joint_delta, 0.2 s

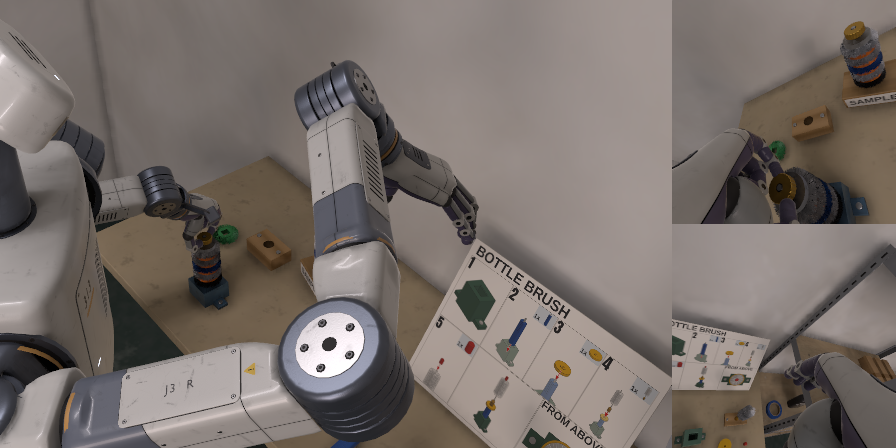R joints 111 11 -81 96 -106 97 -97, 517 58 1412, 0 0 -100, 100 0 0, 96, tips 15 -12 123, 21 106 124, 4 106 125, -13 107 122, -28 104 102. L joints -43 24 36 112 15 -56 44, 232 577 945, -1 0 -100, -56 -83 1, 12, tips 17 -28 106, 17 -66 108, 7 -45 63, -10 -41 57, -22 -41 52. Torso joints 923. Base. Camera 299 -742 2116, 11 75 -65, 99 -12 3

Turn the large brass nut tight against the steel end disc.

R499500499498499499498500 L358640481449722720314488t500494498i501509497m500500500r500500500l500499499 B500500500
